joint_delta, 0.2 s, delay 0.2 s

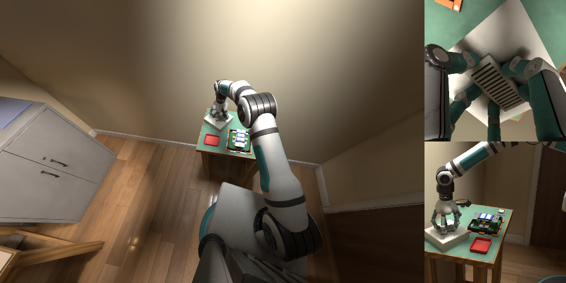R joints -32 62 61 0 57 -36, 648 366 63, 0 0 -100, 39 92 0, 65, tips 0 -43 146, 25 -8 147, 26 31 145, -25 30 145, -25 -8 146. Torso joints 704. Camera 8 211 834, 48 16 -86, 31 -95 0

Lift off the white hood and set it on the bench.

R501507500500492499485t500513496i481497491m483497496r518496495l519495492
